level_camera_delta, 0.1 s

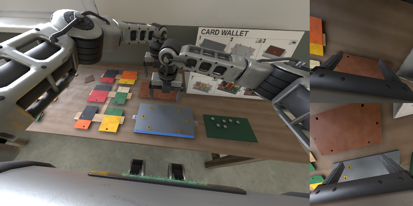R 46 370 301, 0 100 -1, 99 0 -11, 106. L 11 379 469, 0 100 -1, 99 0 -11, 106. Base. Head 5 54. Camera 433, 0 81 59, 100 0 0

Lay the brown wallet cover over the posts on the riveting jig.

R493514517501500500500 L501515500500500500500 B500500500 E499500
